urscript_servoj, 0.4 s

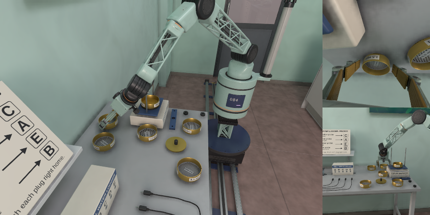R joints 39 55 81 122 -42 -70, 686 -782 36, -16 -61 -78, 97 -26 0, 126. Torso joints 35. Base. Camera 1485 -329 701, -82 -16 -55, -19 98 0
servoj([0.6817, 0.9609, 1.4190, 2.1217, -0.7389, -1.2150])
rq_move(73)
set_torso([0.035])
set_base([0.000, 0.000, 0.0000])

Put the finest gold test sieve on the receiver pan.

servoj([0.6812, 0.9607, 1.4189, 2.1221, -0.7398, -1.2150])
rq_move(119)
